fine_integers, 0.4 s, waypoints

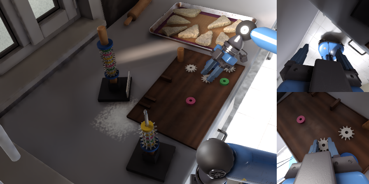R 465 -283 31, 58 32 -75, 49 -87 0, 34. L 488 257 82, 0 0 -100, 0 -100 0, 94. Base. Camera 550 561 818, 17 -67 -72, -98 -14 -10
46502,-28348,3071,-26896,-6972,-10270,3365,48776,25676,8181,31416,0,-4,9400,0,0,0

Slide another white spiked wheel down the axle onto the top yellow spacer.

47306,-26869,6971,-26901,-6972,-10282,44,48791,25669,8176,31416,0,-3,9400,3,-3,-2
